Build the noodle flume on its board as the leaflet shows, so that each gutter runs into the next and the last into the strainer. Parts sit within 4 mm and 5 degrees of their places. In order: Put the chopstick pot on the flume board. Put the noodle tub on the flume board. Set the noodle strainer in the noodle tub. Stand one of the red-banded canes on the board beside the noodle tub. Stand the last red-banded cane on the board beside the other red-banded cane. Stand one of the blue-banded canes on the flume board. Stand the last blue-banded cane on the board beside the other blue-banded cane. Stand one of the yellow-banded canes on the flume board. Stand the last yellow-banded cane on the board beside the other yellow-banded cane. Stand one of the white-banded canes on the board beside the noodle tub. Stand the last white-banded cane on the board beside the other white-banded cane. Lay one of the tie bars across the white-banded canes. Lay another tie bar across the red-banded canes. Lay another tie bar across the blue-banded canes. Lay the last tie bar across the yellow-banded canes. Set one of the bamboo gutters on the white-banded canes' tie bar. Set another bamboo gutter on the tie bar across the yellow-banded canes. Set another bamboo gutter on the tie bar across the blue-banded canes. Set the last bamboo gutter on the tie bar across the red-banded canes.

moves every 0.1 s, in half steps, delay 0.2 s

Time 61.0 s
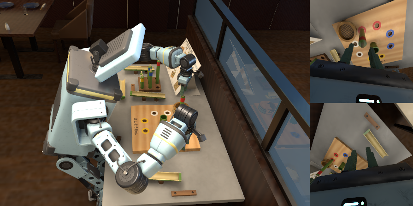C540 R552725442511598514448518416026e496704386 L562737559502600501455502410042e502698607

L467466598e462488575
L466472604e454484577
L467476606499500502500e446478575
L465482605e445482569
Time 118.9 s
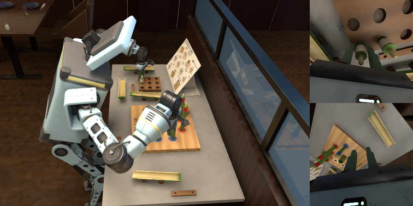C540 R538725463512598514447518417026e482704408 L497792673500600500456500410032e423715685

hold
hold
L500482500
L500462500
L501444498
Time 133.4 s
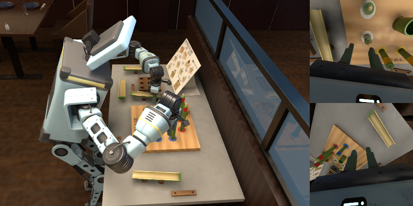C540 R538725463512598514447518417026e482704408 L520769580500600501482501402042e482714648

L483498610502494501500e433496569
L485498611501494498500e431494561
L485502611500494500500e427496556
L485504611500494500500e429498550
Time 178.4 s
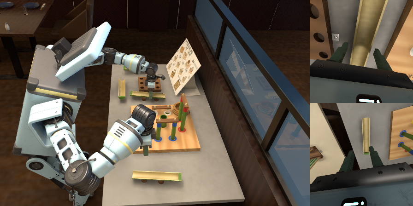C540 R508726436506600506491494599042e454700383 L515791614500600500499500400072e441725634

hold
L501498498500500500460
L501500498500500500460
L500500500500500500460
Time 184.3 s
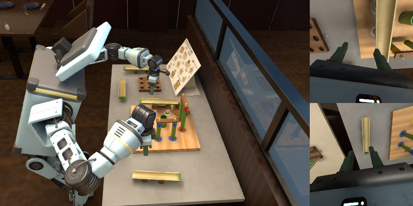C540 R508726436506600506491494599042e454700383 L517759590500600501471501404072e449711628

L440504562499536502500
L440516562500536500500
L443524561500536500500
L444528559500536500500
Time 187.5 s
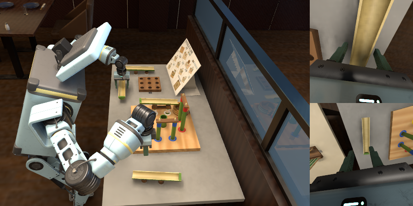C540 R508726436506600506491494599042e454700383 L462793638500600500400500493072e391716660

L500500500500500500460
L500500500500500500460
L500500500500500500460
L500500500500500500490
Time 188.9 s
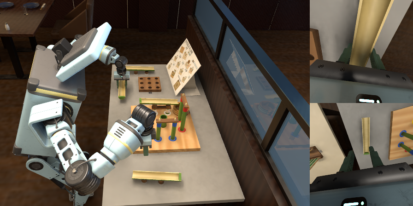C540 R508726436506600506491494599042e454700383 L462791638500600500400500494047e390715660

L511456479
L520458461
L530456436
L538450420
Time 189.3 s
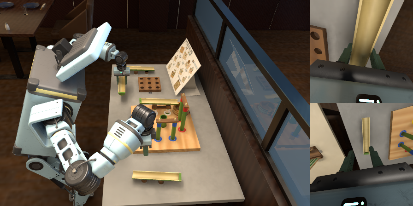C540 R508726436506600506491494599042e454700383 L464781635500600500400500493047e392713660

L541448412
L542448411
L542450411497500501500e578486478
L542450411
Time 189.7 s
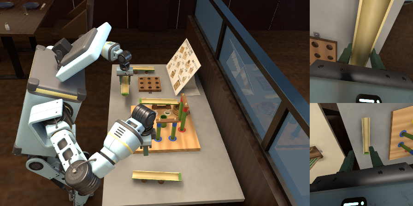C540 R508726436506600506491494599042e454700383 L470772620500600500400500493047e402713658

L542448411
L542450411
L541448415
L539452416
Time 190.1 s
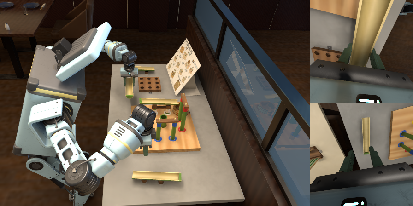C540 R508726436506600506491494599042e454700383 L479761601500600500400500493047e420711652

L541468412
L544484407e575488436
L545492405e572488430
L546492404498498499500e567490424
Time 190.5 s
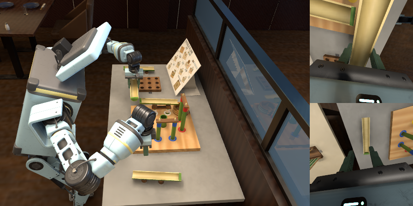C540 R508726436506600506491494599042e454700383 L487751582500600500400500493047e437708641

L546494399e564492417
L545496401e558492414
L542498406500500500500
L540496417
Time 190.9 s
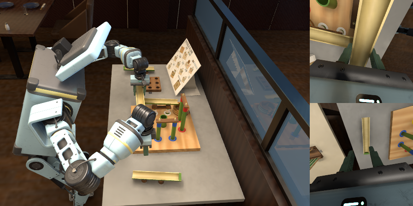C540 R508725436506600506491494599042e454700383 L497750561500600500400500492047e452705624

L530502436
L517506461
L508506484
hold
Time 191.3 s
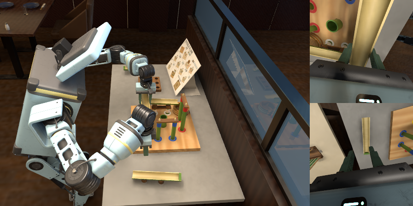C540 R508726436506600506491494599042e454700383 L505749543499600500400499492047e461705607

L502500501
hold
L500502500
L499512502
L499524502
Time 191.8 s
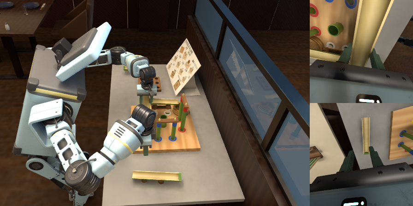C540 R508726436506600506491494599042e454700383 L506750541500600500400500492047e462705605

L501532503502502501500
L501532503
L500528500
L500524500
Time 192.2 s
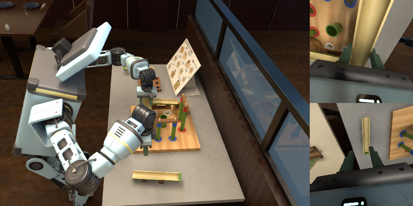C540 R508726436506600506491494599042e454700383 L506755542500600500400500493047e462708605

hold
L500506500
L500500500
hold
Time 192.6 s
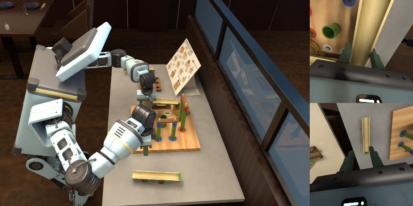C540 R508726436506600506491494599042e454700383 L506760542499600501400500493047e462710605

L500500500500500500517
hold
hold
hold
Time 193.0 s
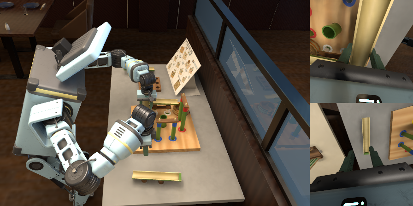C540 R508726436506600506491494599042e454700383 L506760542500600501400500493054e462710605

R500502500 L500498500
R502518504 L500482500
R505540508499504502530 L499464502e499474502
R508566514498506503500 L495452508
R512588522496508502500 L491446522499500497500
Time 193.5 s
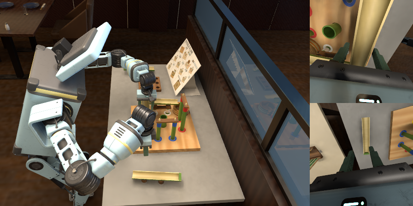C540 R508727436506600506491494599042e454700383 L506758542500600501400500493064e462710605

R515602526496508502500 L478444547
R516606527496510502500 L467442571498500499500
R514608527496510502500 L461446584497500498500
R512606526498508503500 L459450588498500496500e449478581
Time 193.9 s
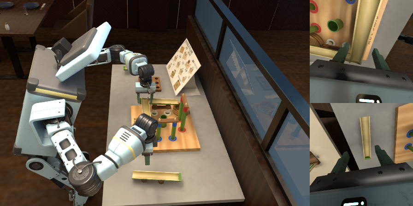C540 R510745440504600504497496600072e456704384 L504747547501600501400501493064e459704611

R512602522498508503500e524522518 L457452588e444478578
R510594518497508501500e523520519 L456456590500500500500e444482571
R506570513497506501500 L457458591498500499500e432472571
R503544507499504502500 L456458593499500497500e424468568
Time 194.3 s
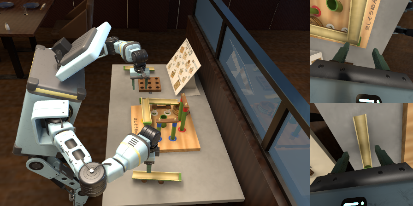C540 R513768446501600501504499600072e461710388 L495736566503600499400503493064e449699628

R501522503500502500500 L454458592499500497500e424480561
L454464592498500499500e422494557
L456466593499500497500e419500553
L455472595499500497500e418504548
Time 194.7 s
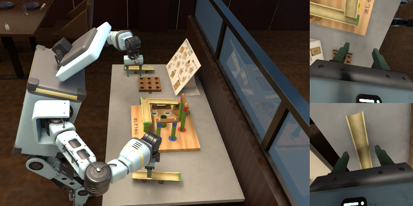C540 R514779447500600500507500600072e464713390 L486727585505600498400505493064e433694643

L454476596e421506540
L454480596499500497500e419508535
L453490598e417512531
L454498596499500497500e419516525
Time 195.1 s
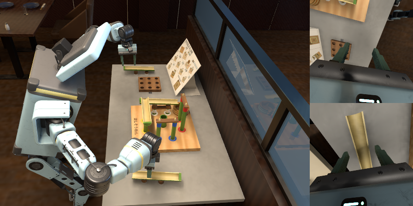C540 R514779447500600500507500600072e464713390 L476720606507600497401507493064e416695653

L457508591e418518522
L462520580498500499500
L475528555
L486526529501500498500
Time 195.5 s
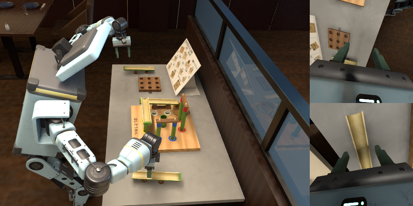C540 R514779447500600500507500600072e464713390 L467720627509599496401509493064e397698659

L496516510
hold
hold
hold
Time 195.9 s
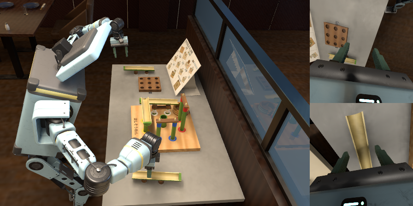C540 R514779447500600500507500600072e464713390 L463725634510599495401510493064e390701660

R508516498
R517534499500502500500
R522550499
R522556499
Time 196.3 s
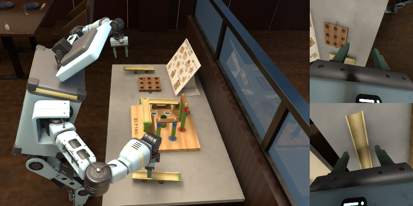C540 R515780447500600500507500600072e464713390 L463725634510599496401510493064e390701660

R513552499
R503540499
R500520500
R500506500
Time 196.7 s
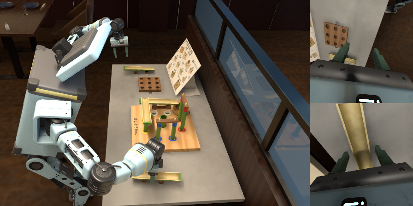C540 R519791447500600500508500600072e467717393 L463725634510599496401510493064e390701660

hold
R500500500500500500460
R500500500500500500460
R500500500500500500460
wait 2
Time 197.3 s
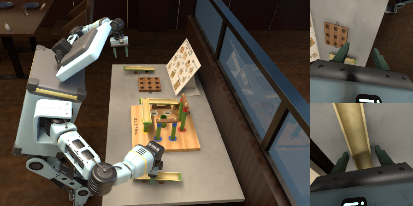C540 R518794447500600500508500600072e467718393 L463725634510599496401510493064e390701660

R500500500500500500460
R500500500500500500460
R500500500500500500490
R500500500500500500490
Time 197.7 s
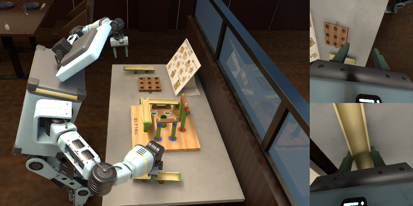C540 R518794447500600500508500600047e467718393 L463725634510599496401510493064e390701660

R500500500500500500490
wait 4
R500482500
R500464500
R502452501
R500452504
R506450520
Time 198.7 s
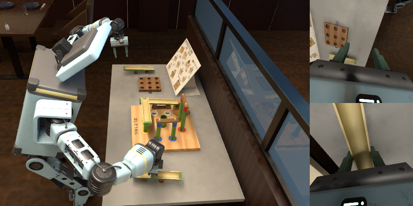C540 R519790447500600500508500600047e467717393 L463725634510599496401510493064e390701660

R511448540500498500500
R515440559500494500500e537478535
R518432573500494500500
R521428579500494500500
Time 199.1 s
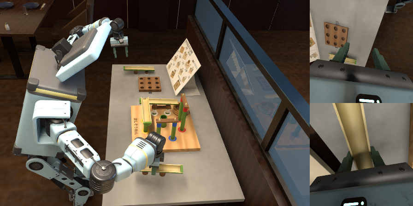C540 R520778453500600500507500600047e471713396 L463725634510599496401510493064e390701660

R521428579499494502500
R522426578500494500500
R521426577500494500500
R519424575498494499500
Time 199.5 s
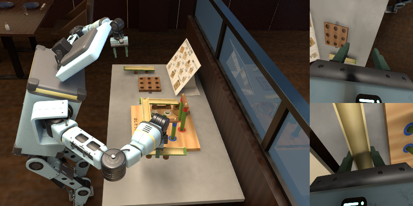C540 R524764467500600500503500600047e479709406 L463725634510599496401510493064e390701660

R519424575499494497500
R521424577501494498500
R520430578500494500500
R523440585500494500500e521460586
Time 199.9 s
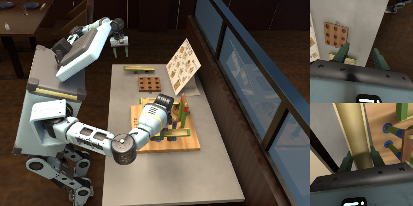C540 R529748484500600499498501600047e487703420 L463725634510599496401510493064e390701660

R525458591
R525484591501496498500
R523508585499494497500
R517518560
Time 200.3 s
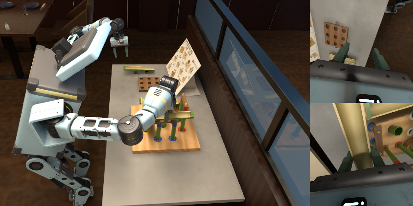C540 R534735502500600500494500600047e492695439 L463725634510599496401510493064e390701660

R511520535501498498500 L500500500
R505514515
hold
R500500500500500500500
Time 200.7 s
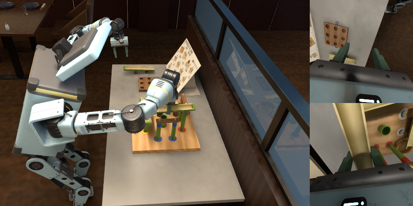C540 R537739516501600500491500600047e494696454 L463725635510599496401510493064e390701660

hold
hold
R502514501
R502526501
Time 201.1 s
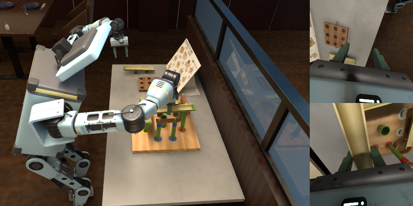C540 R537739516501600500491500600047e494696454 L463725634510599496401510493064e390701660

R501534503
R502532501
R500530500
R500524500
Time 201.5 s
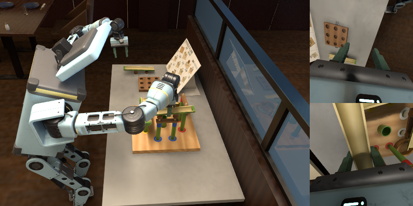C540 R538743517501600500491500600047e494698454 L463725634510599496401510493064e390701660

R500516500
hold
hold
R500502500500498500517
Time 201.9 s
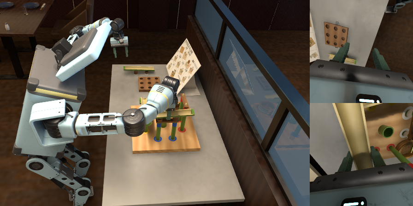C540 R538748517500600500491500600047e494701454 L463725634510599496401510493064e390701660

hold
R500500500500500500500
hold
R500490500
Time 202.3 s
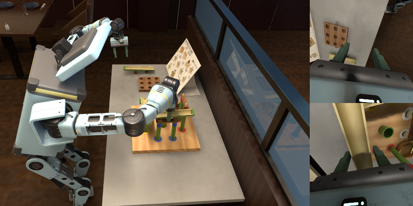C540 R538749517500600500490500600064e494701454 L463725634510599496401510493064e390701660

R500474500
R498462496
R496464488
R490468468
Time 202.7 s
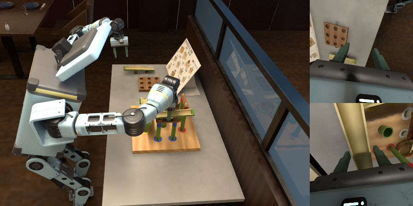C540 R538745517500600500491500600064e494699454 L463725634510599496401510493064e390701660

R479472440
R470474415501500498500
R464474402
R460474397503500499500
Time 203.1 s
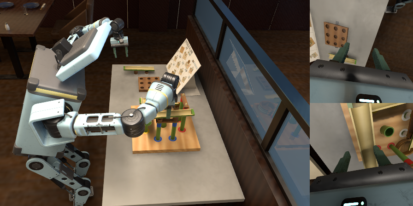C540 R535739510501600500491500600064e493697446 L463725635510599495401510493064e390701660

R460476395
R460480395503500499500
R461480393
R461482393
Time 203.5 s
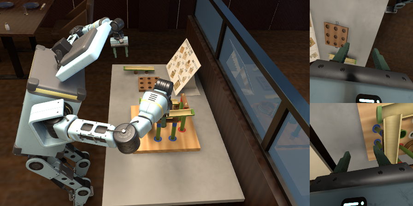C540 R526733485503600502491498600064e485696417 L463725634510599495401510493064e390701660

R461482393502500501500e437496411
R460482395503500499500e431500414
R460482395
R463484397500500500500
